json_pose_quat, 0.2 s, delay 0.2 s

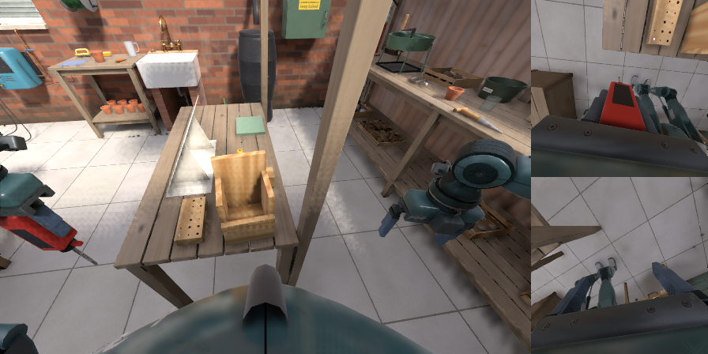R 333 -331 236, -2 0 -100, -18 -98 0, 110. L 297 400 321, -1 -1 -100, 1 -100 1, 42. Base. Head 0 44. Camera 112 1 633, 72 0 -70, 0 -100 0
{"right": {"position": [0.333, -0.331, 0.236], "rotation": [0.001, 0.996, -0.089, -0.010], "gripper": 0.110}, "left": {"position": [0.297, 0.400, 0.321], "rotation": [0.007, 1.000, 0.003, -0.003], "gripper": 0.042}, "base": [0.000, 0.000, 0.000], "head": [0.000, 0.768]}

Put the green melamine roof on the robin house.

{"right": {"position": [0.333, -0.332, 0.236], "rotation": [0.000, 0.996, -0.089, -0.010]}, "left": {"position": [0.296, 0.400, 0.323], "rotation": [0.006, 1.000, 0.003, -0.003], "gripper": 0.032}, "base": [0.009, -0.058, 0.065]}
